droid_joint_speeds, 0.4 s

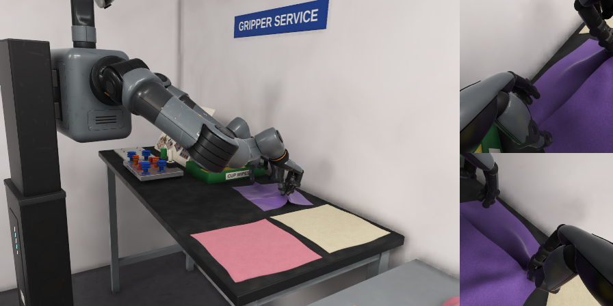R joints 16 62 -35 105 30 -54 54, 593 -338 48, 2 1 -100, 99 -14 2, 0, tips 16 32 122, 23 45 123, 6 42 122, -14 43 56. L joints 85 7 -106 60 58 -36 71, 646 -170 42, 0 0 -100, -90 44 0, 63, tips 17 -7 123, 27 -86 125, 6 -86 125, -13 -41 67. Torso joints 720. Base. Camera -316 -1058 452, 65 73 -24, 75 -66 4

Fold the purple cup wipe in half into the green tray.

[0.00, 0.00, 0.00, 0.00, 0.00, 0.00, 0.00, 1.00, 0.000, 0.000, 0.000, 0.000, 0.000, 0.000, 0.000, 0.000, 0.000, 0.000, 0.000, 0.000, -0.01, -0.04, 0.01, -0.08, 0.09, 0.00, -0.09, 0.35, 0.000, 0.000, 0.000, 0.000, 0.000, 0.000, 0.000, 0.000, 0.000, 0.000, 0.000, 0.000, 0.000, 0.000, 0.000, 0.000]
